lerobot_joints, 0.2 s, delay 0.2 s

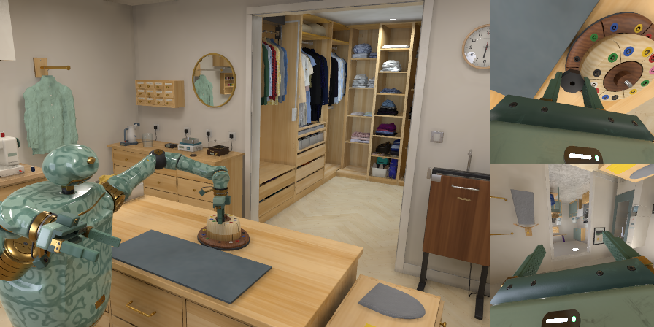R joints 53 141 -21 143 81 -21 58, 401 -354 1296, 96 6 -29, -12 97 -21, 110. L joints -23 113 13 84 -93 87 156, 442 557 1009, 1 0 -100, -3 100 0, 38. Torso joints 312. Base. Camera 829 -1055 1671, -16 96 -23, 99 17 1
{"right_j1.pos": 52.9, "right_j2.pos": 140.8, "right_j3.pos": -21.0, "right_j4.pos": 143.4, "right_j5.pos": 81.4, "right_j6.pos": -21.2, "right_j7.pos": 57.5, "right_grip.pos": 100, "left_j1.pos": -22.6, "left_j2.pos": 112.8, "left_j3.pos": 13.4, "left_j4.pos": 83.9, "left_j5.pos": -93.4, "left_j6.pos": 87.3, "left_j7.pos": 155.6, "left_grip.pos": 35, "t1.pos": 312.1, "forward.pos": 0.0, "left.pos": 0.0, "turn_left.pos": 0.0}

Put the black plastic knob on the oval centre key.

{"right_j1.pos": 52.8, "right_j2.pos": 140.8, "right_j3.pos": -20.9, "right_j4.pos": 143.4, "right_j5.pos": 81.3, "right_j6.pos": -21.3, "right_j7.pos": 57.7, "right_grip.pos": 100, "left_j1.pos": -26.1, "left_j2.pos": 114.6, "left_j3.pos": 11.7, "left_j4.pos": 62.9, "left_j5.pos": -88.8, "left_j6.pos": 93.5, "left_j7.pos": 161.9, "left_grip.pos": 24, "t1.pos": 312.2, "forward.pos": -0.1, "left.pos": 0.0, "turn_left.pos": 0.0}
